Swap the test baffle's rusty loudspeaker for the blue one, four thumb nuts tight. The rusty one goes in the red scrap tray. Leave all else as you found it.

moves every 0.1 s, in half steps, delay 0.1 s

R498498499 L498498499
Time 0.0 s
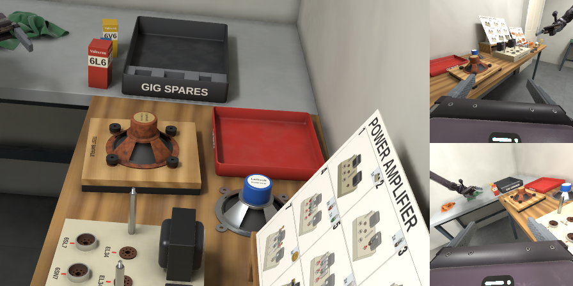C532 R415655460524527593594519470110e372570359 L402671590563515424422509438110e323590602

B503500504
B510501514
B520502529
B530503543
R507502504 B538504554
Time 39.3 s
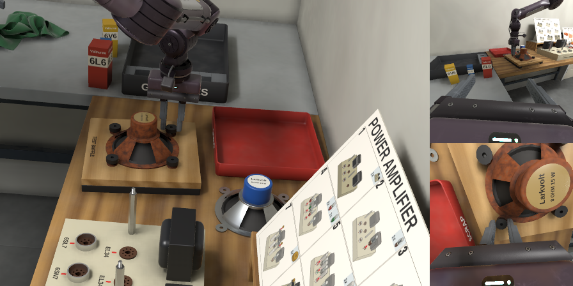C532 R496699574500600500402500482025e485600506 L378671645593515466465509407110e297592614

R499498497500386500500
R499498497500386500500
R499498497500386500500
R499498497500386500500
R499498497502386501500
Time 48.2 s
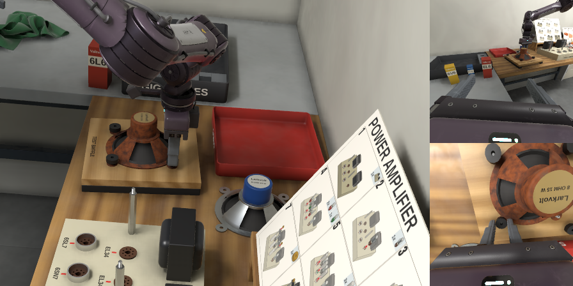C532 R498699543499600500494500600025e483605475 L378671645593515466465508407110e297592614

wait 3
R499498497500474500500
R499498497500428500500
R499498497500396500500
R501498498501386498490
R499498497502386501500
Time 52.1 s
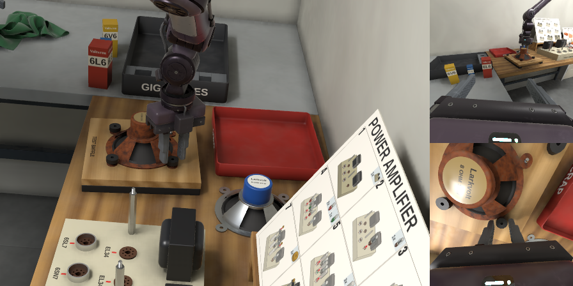C532 R498699543499600499594501533030e496583484 L378671645593515466465508407110e297592614

R501498498501614498500
R499500497500614500500
R499500497500616500500
R499500497500616500500
R499500497498614499500e494514498
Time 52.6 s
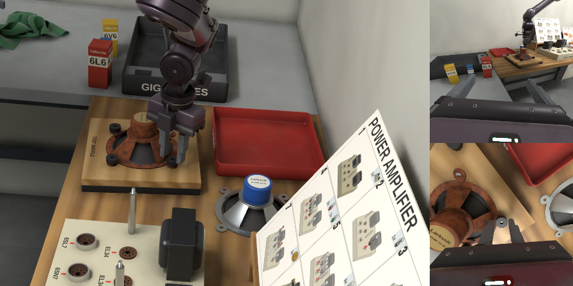C532 R498698543499600500580500440030e494587481 L378671645593515466465508407110e297592614

R499498497498614499500
R500498500500614500500
R499500497500614500500
R499500497500614500500
R499500497500614500500
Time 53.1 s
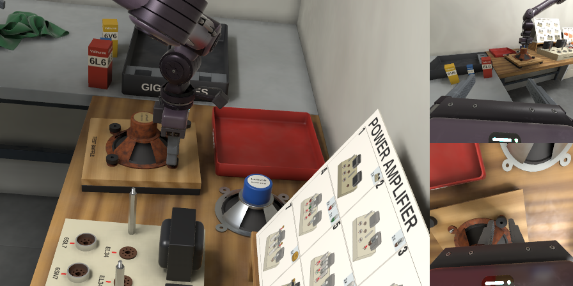C532 R498698543500600500473500404030e492593478 L378671645593515466465508407110e297592614

R499498497500616500500
R499498497500616500500e493514500
R499500497500614500500
R500500500498614499500
R498500499500614500500
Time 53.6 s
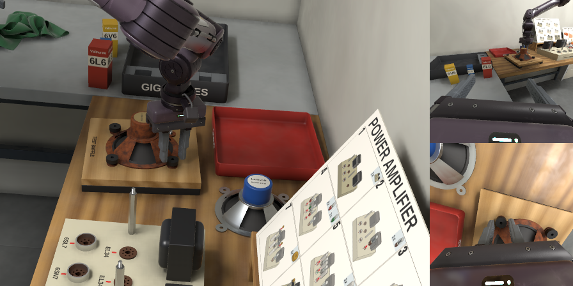C532 R498698543500600500402500479030e489597476 L378671645593515466465508407110e297592614

R499498497500614500500
R500500496500614500500
R499500497500614500500
R499502497500614500500e490516501
R500502500500616500500
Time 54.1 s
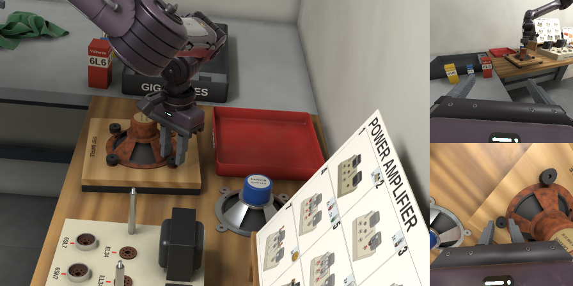C532 R498698543500600500436500577030e485602475 L378671645593515466465509407110e297592614

R500502500500608500500
R498502496500566500500
R499500497500522500500
hold
hold
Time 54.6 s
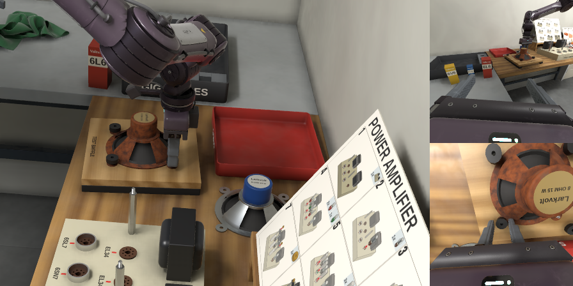C532 R498699543500600500494500600030e483605474 L378671645593515466465509407110e297592614

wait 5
R498500499500500500486
hold
hold
hold
hold
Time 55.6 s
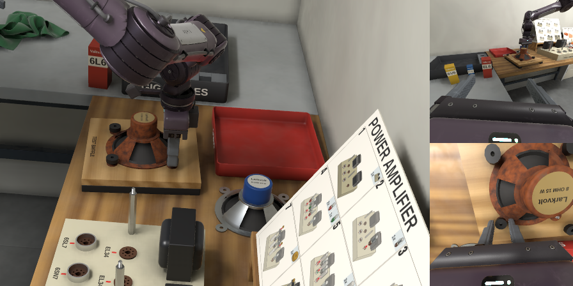C532 R498699543499600499493501600025e483605475 L378671645593515466465508407110e297592614

hold
hold
hold
R501498498500474500500
R501498498502428501500
R500498500502396501500
